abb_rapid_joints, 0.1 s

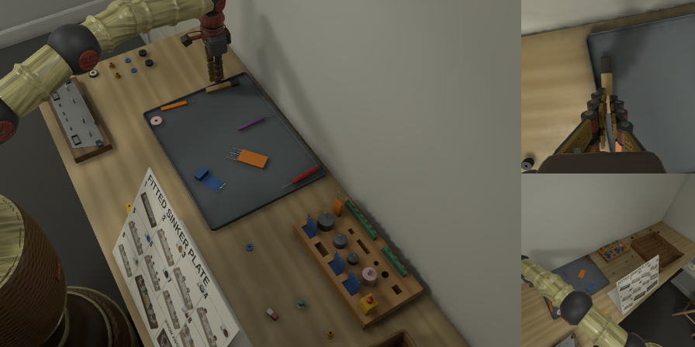R joints -35 69 2 38 0 72 26, 719 489 60, -1 0 -100, 17 -99 0, 5. Torso joints 186. Base. Camera 599 -695 1196, 12 57 -81, 98 -22 -1
MoveAbsJ [-35.3,68.7,1.6,38.0,0.1,71.7,25.5], vmax, fine, tool0;
g_MoveTo 4.5;
Set_torso [186.5];
Set_base [0.0,0.0,0.0];

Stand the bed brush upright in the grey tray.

MoveAbsJ [-35.4,68.5,1.8,38.4,0.2,71.1,25.5], vmax, fine, tool0;
g_MoveTo 7.3;
